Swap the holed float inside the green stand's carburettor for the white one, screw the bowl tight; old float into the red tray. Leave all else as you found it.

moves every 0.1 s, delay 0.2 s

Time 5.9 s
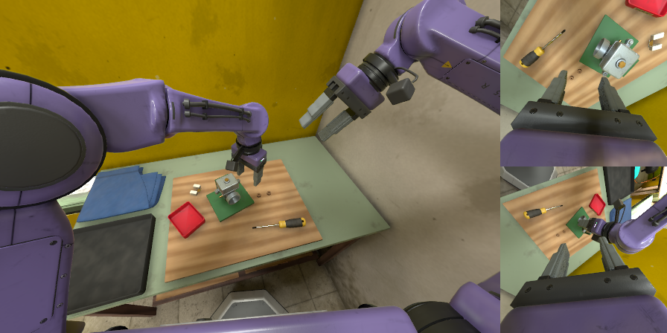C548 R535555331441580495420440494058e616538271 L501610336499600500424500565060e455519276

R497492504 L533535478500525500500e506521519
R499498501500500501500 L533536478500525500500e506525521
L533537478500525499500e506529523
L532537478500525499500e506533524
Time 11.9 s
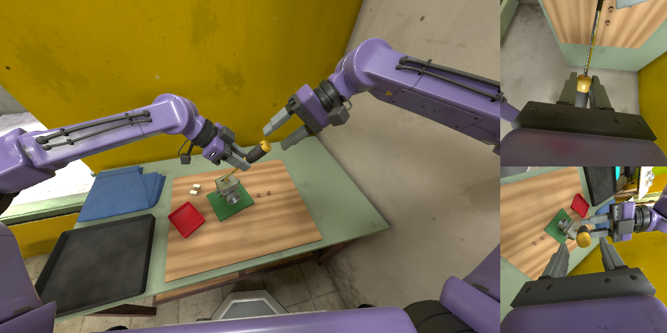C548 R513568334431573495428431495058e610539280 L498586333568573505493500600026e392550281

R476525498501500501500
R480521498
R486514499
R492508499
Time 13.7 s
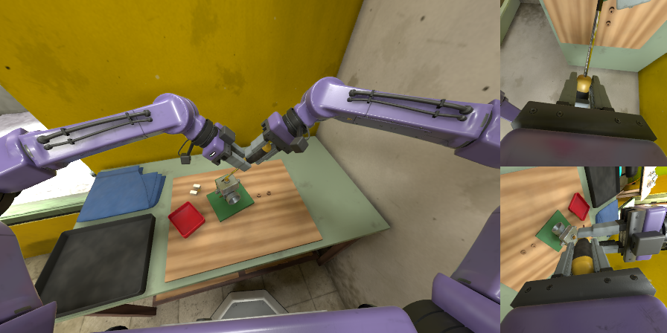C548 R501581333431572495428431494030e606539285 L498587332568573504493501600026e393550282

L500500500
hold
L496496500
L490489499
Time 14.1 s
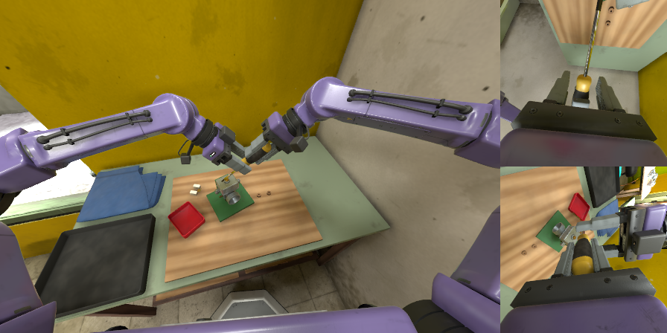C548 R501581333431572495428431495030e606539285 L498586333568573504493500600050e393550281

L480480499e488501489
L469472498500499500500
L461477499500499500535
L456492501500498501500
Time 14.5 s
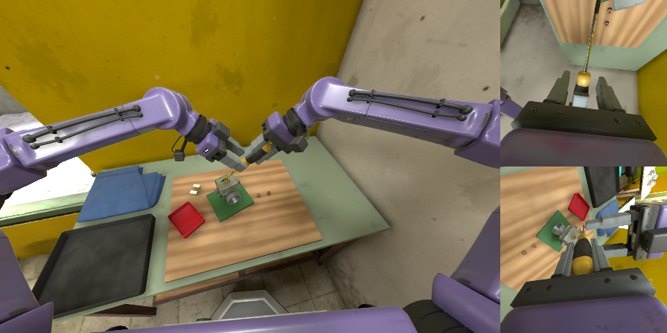C548 R501581333431572495428431495030e606539285 L492581332568573505493500600050e389550278

Re502505502 L463505501500498501500
Re504510504 L477508501
Re505515506
R499496500500502499500 L491508501500499501500
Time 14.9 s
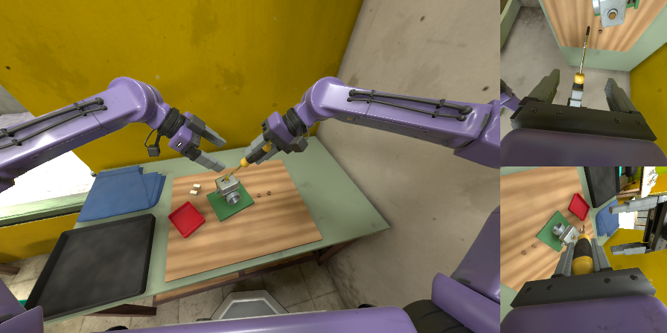C548 R501581333431572495428431495030e607540286 L480580332568573507491500600085e383552271

R497489501500505498500 L477520502500498501500
R492487502499510495500e491486498 L461533503499496501500
R486491503498515493500 L452540503499496501500
R484498504497518491500 L450541504500495502500
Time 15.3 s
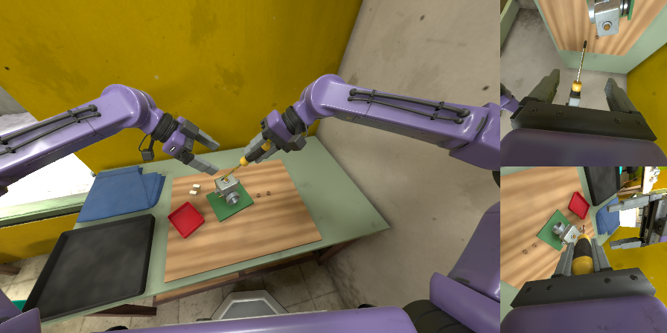C548 R500578333433574498426433499030e605540286 L472585333567574508488500599085e378555268

R485502505497519490500 L452540505500495502500
R487503505497519490500 L454540505500495502500
R486502504497520490500 L453540504499496502500
R485502504497520490500 L457536503500496502500
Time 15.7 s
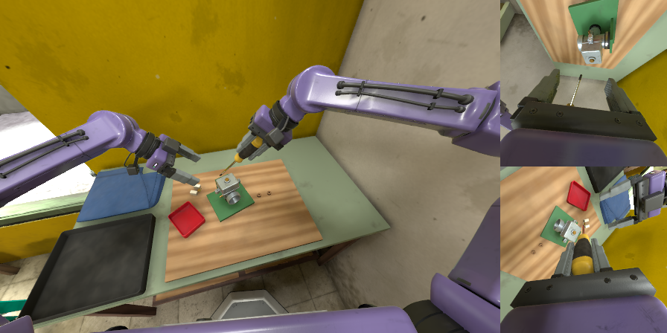C548 R495578335443581509421442519030e597530285 L456600335565575512483500598085e373562259

R485502504497520490500e464474495 L466528503500497502500
R485502504497520490500e463479497 L479518502500498501500
R486502504497520490500e461481496 L490509501
R487502503497519490500e459482494
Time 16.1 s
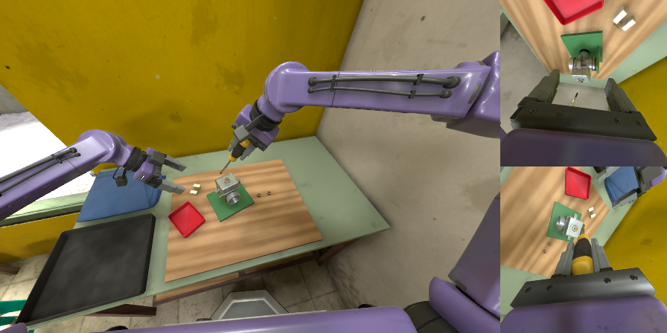C548 R490579336457588518421453540030e585521283 L443611336563576514479500598085e370566253

R486502503496519491500e458485494 L499501500
R485501501494519492500
R485502501493520494500
R485502501492519495500
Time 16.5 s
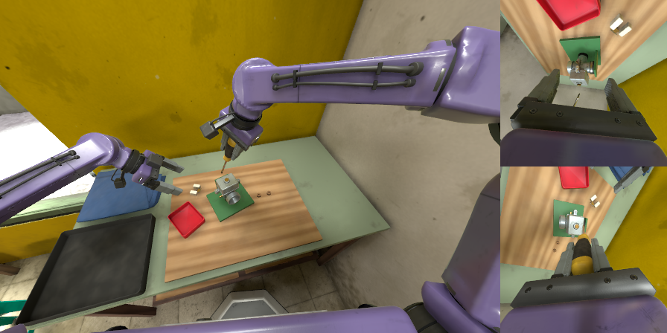C548 R484580337472594522428465560030e570515282 L442612336563576514479500598085e370567253

R485502501491519495500
R485501501491519495500
R485501501491520495500
R485502501491520495500
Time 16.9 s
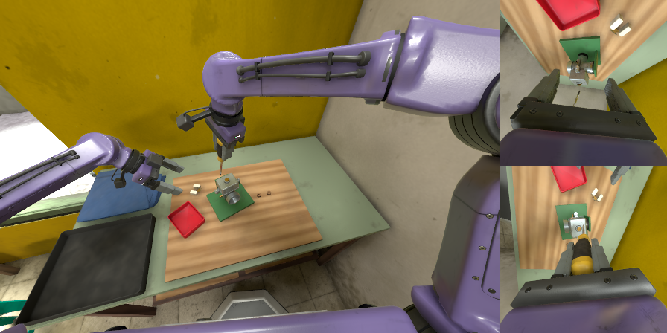C548 R479581338483597517443477579030e556515281 L442612336563576514479500598085e370567253

R485502501491520494500e465513507
R484502500491519494500
R484501500492519495500
R486501500493517496500
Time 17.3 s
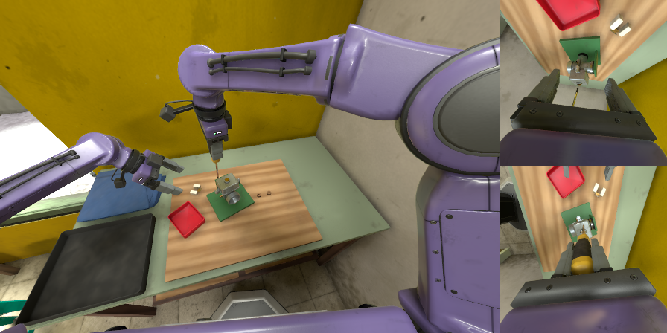C548 R473581338494599508463490592030e544519283 L442611336563576514479500598085e370567253

R488501500494514496500
R493500500496509497500e486514508
R496500500498505499500e494508506
hold
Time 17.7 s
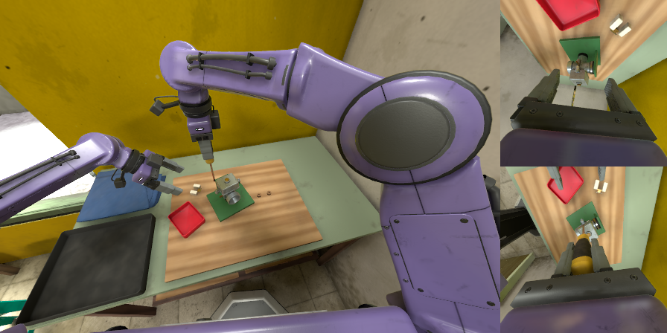C548 R469582338500600501480499598030e535524285 L442611336563576514479500598085e370567253

hold
R501499499500500500500
hold
hold
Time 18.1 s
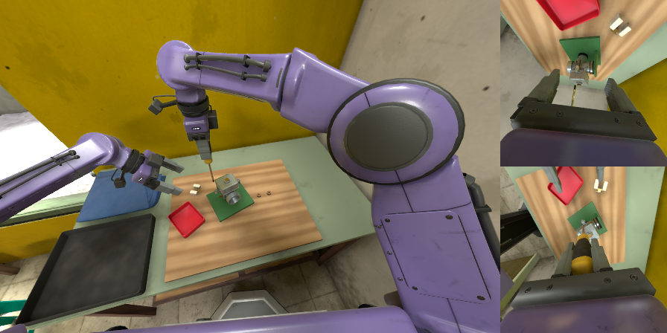C548 R469582338500600500482500598030e534525286 L442611336563576514479500598085e370567253

R501507499
R502514499
R502521499
R501523499
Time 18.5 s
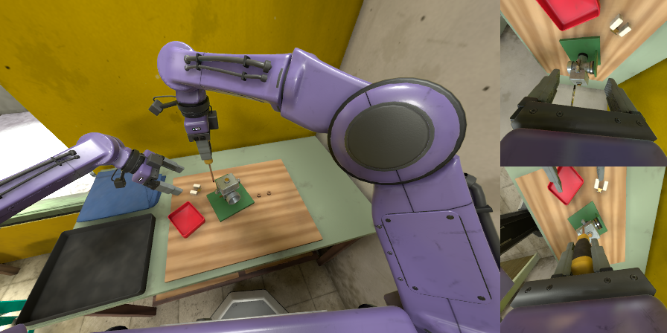C548 R469584338500600500482500598030e535525286 L442611336563576514479500598085e370567253

R500522499
R500518499
R500512500
R501508500
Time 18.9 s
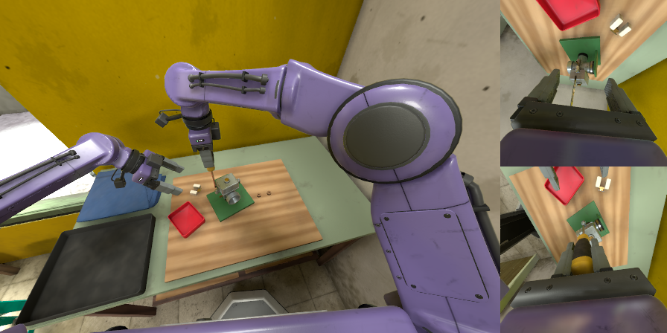C548 R469591338500600500482500598030e535525286 L442612336563576514479500598085e370567253

R500505500
hold
R500502500
hold
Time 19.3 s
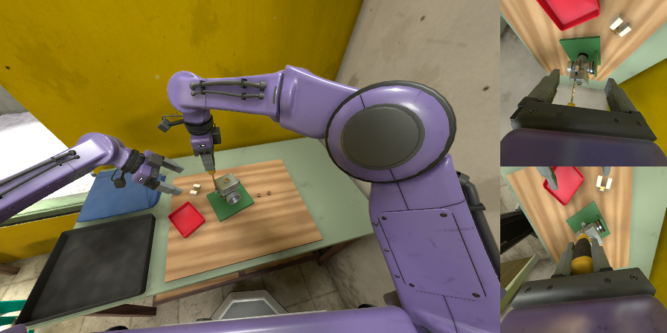C548 R469594338500600500482500598030e535526287 L442611336563576514479500598085e370567253

hold
R500502500499488500500
R500502500499475500500e506506509
R500502500499465500500
R500501500499461500500
R500501500499451500500e510510514
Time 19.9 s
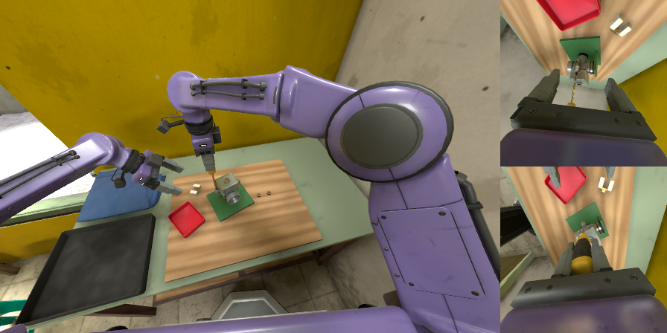C548 R469594338500600500465500594030e536527289 L442611336563576514479500598085e370567253

R500501500500439500500
R500501500499430500500e514516519
R500501500499426500500 L500500500e500504501
R500501500499426500500
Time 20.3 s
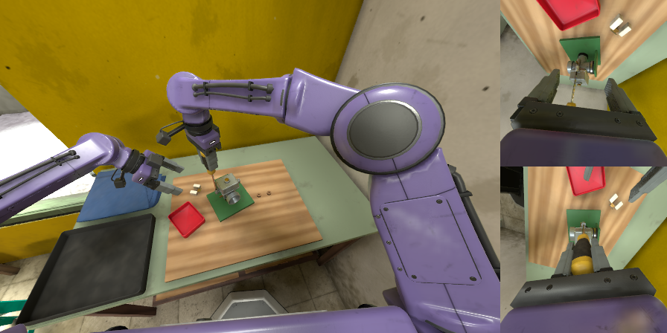C548 R469594338500600501417500556030e540530294 L442612336563576514479500598085e370567253

R500501500499426500500e510521517
R500500500499426500500
R501500500499426500500e508523516
R501501500499426500500
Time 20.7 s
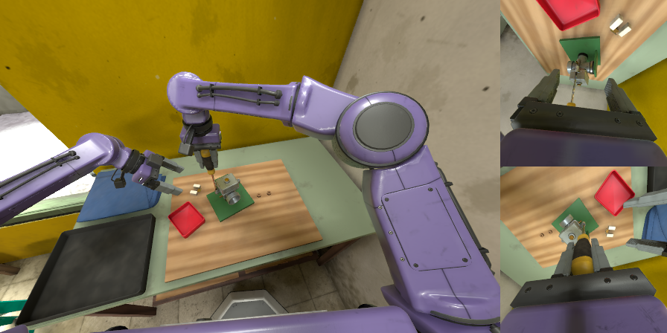C548 R469594338500600501405500470030e543537299 L442611336563576514479500598085e370568253

R501501499499427500500e506523513
R501501499499427500500
R501500499500431500500e501524512
R501500499500451500500
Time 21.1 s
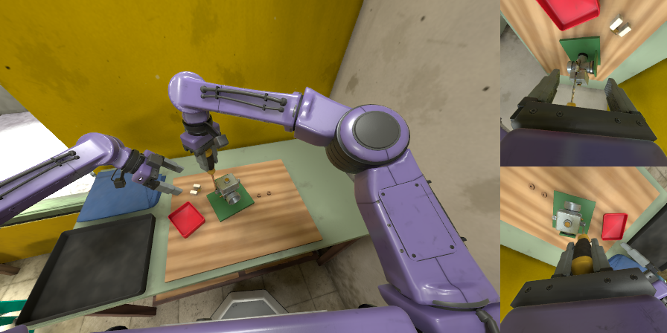C548 R469594338500600500464500407030e545545304 L442611336563576514479500598085e370568253

R501500500500475500500
hold
hold
hold
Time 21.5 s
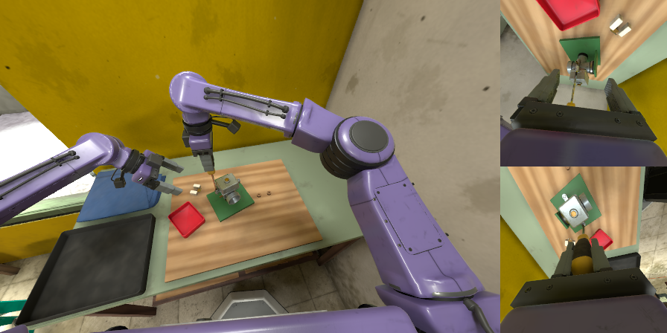C548 R469594338499600500518500402030e546549306 L442611336563576514479500598085e370568253

R500501499500475499500
R500501499500450499500e498517505
R501501499500431500500
R501501500499427500500e498526507
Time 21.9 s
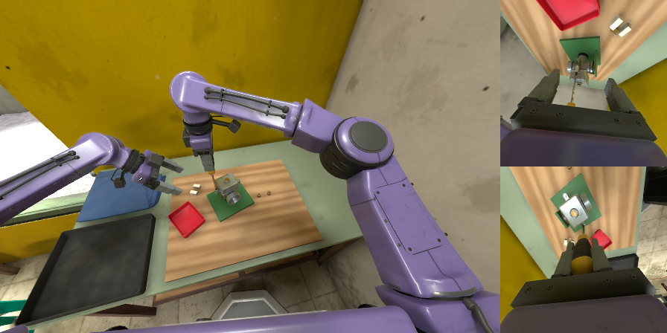C548 R469594338500600500532500405030e546551307 L442611336563576514479500598085e370568253

R501501500499426500500
R501501500500426500500e495527505
R501501499500426500500
R501501500500427500500
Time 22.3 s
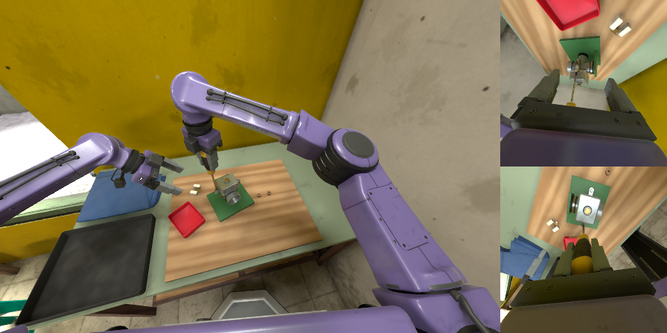C548 R469594337500600500593500464030e545559309 L442612336563576514479500598085e370568253

R501501500500427500500e498513501
R501501500499427500500e500507500
R501501500500426500500e502501500
R501501500499426500500e500501500
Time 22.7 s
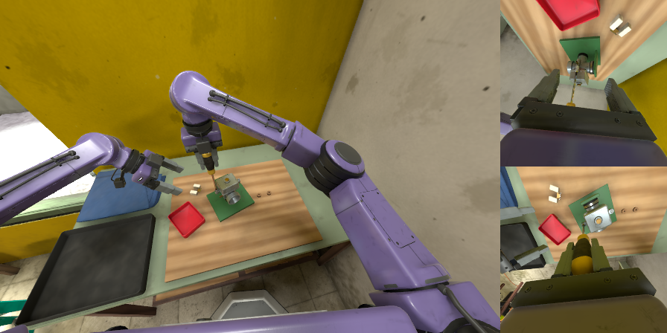C548 R469594337500600500586500550030e544565309 L442611336563576514479500598085e370568253

R500501500499426500500
R500501501499431500500
R500501500500451500500
R501501500500475500500
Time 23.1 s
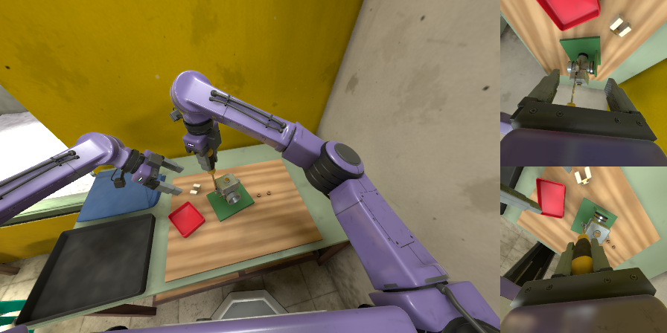C548 R469593338500600500525500597030e544565309 L442611336563576514479500598085e370568253

hold
R500501500
R500501500
hold
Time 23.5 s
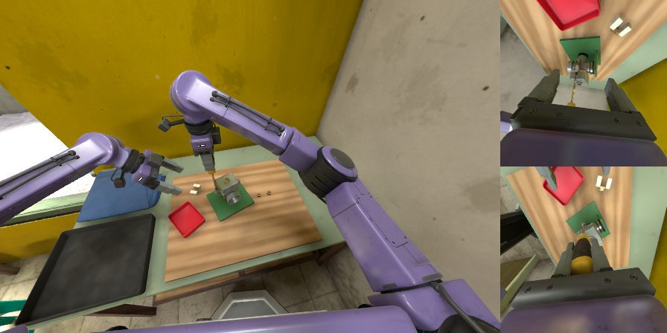C548 R469593338500600500482500598030e542569309 L442611336563576514479500598085e370568253

R500498500500506500500
R500496500500515500500
R500495500500535500500
R500496499500554500500e506478499
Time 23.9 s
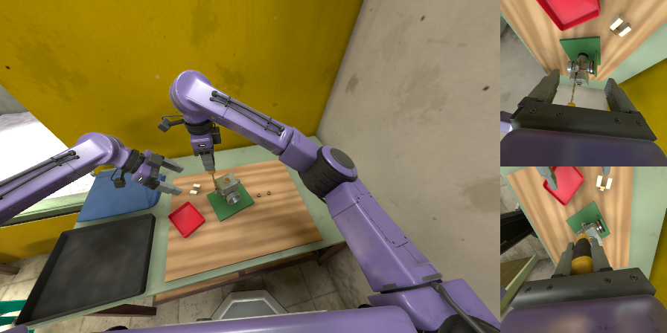C548 R469593338500600500485500599030e542567309 L442611336563576514479500598085e370568253

R500498498500568500500e507476498
R500498499500573500500
R500499499500573500500e505475496
R500499500500573500500
